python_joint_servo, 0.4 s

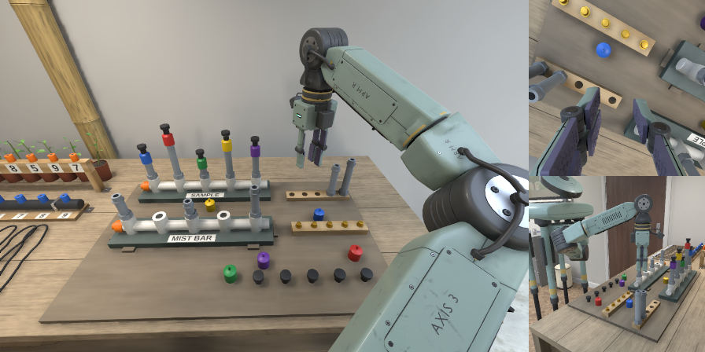R joints 57 111 -70 82 -70 112 4, 728 -111 200, 0 0 -100, -48 88 0, 35. Torso joints 603. Base. Head 0 35. Camera 244 0 489, 82 0 -58, 0 -100 0
arm.servo_j([1.002, 1.937, -1.214, 1.439, -1.224, 1.948, 0.072])
arm.gripper.move(0.035)
torso.move(0.603)
base.move(0.000, 0.000, 0.000)
head.move(0.003, 0.618)

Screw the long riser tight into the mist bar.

arm.servo_j([0.983, 1.931, -1.281, 1.283, -1.289, 1.939, -0.861])
head.move(0.004, 0.616)
